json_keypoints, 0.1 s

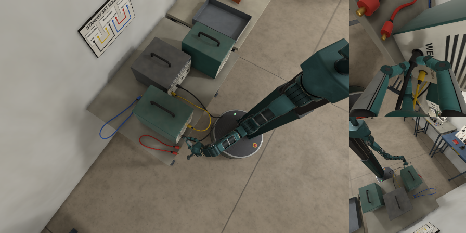R 587 -109 856, 25 -82 -51, -53 -56 63, 12, tips 0 -4 152, 26 15 152, -8 5 153. Base. Camera 729 40 2102, -11 -27 -96, -89 46 -3
{"arm": {"points": [556.8, -11.1, 917.7, 595.8, -100.3, 845.8, 578.8, -118.4, 866.2], "thumb": [0.0, -3.7, 152.3], "index": [26.0, 15.0, 152.4], "middle": [-8.2, 4.7, 153.3]}, "base": [0.0, 0.0, 0.000]}

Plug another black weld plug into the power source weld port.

{"arm": {"points": [568.0, -29.1, 917.5, 603.1, -121.4, 848.5, 592.4, -132.7, 861.2], "thumb": [0.0, 9.3, 144.4], "index": [7.0, 4.0, 144.4], "middle": [9.1, -5.4, 142.2]}, "base": [-0.2, 0.0, 0.002]}
